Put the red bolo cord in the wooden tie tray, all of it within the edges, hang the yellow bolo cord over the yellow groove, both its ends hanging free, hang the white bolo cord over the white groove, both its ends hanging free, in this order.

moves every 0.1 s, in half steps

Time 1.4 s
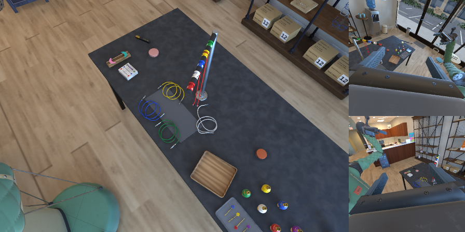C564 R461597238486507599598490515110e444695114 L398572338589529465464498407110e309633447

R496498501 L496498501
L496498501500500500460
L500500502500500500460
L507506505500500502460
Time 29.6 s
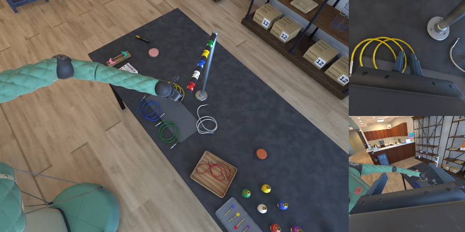C564 R461597238486507599598490515110e444695114 L508775424545582536563500422017e360700417

L498508500
L498506502
L498506500
L496506501
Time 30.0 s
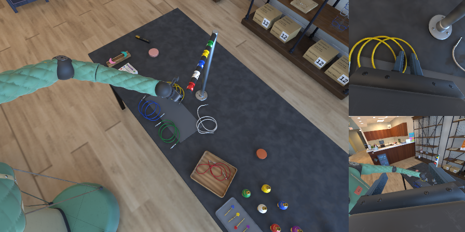C564 R461597238486507599598490515110e444695114 L508777425545582536563500422017e360701416

L498506498
L498506500
L498496500
hold
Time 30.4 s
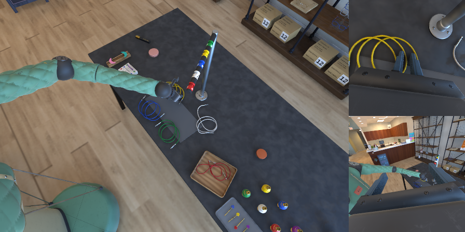C564 R461597238486507599598490515110e444694114 L508777424545582536563500422017e360701416

hold
hold
hold
hold
L498496500500500500496
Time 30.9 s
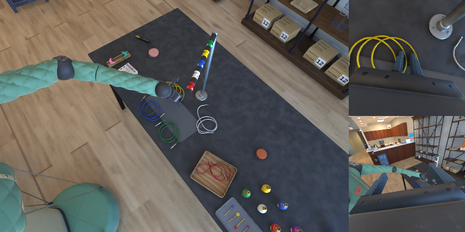C564 R461597238486507599598490515110e444695114 L508777425545582536563500422017e360701416

hold
L498498500500500500496
hold
L496498501500500500497
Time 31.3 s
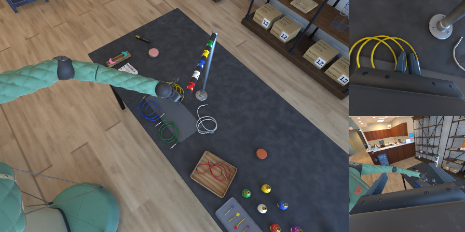C564 R461597238486507599598490515110e444695114 L508777425544582536563500422010e361701416

hold
L496496501500500500497
hold
hold
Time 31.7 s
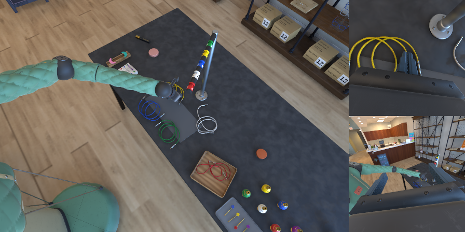C564 R461597238486507599598490515110e444695114 L508777425544582536563500422002e360701416

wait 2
L498498498500500498505
hold
L498498500500500500505
hold
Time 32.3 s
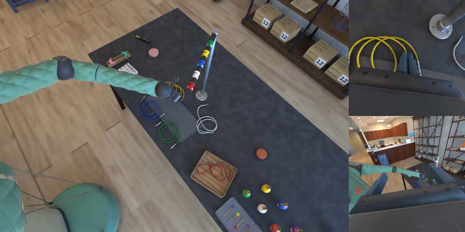C564 R461597238486507599598490515110e444695114 L508777424544582536563500422002e360701416

hold
hold
L498486500
L498470500
L498446498500504500500
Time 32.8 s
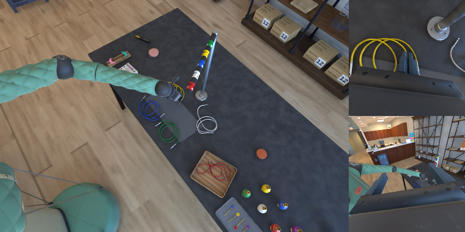C564 R461597238486507599598490515110e444695114 L508774424545582536563500422002e360700417

L497426494500508500500
L496402489500512500500
L495392485500516500500
L496384480500520498500e495448529
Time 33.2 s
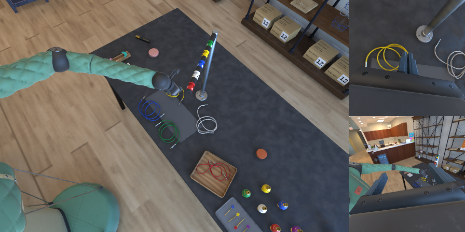C564 R461597238486507599598490515110e444695114 L508754422548582532555500416002e357693422

L495384481500522498500e495446529
L496384478500524500500e498452523
R496498501 L496384478498524500500e502454520
L496384478498524500500
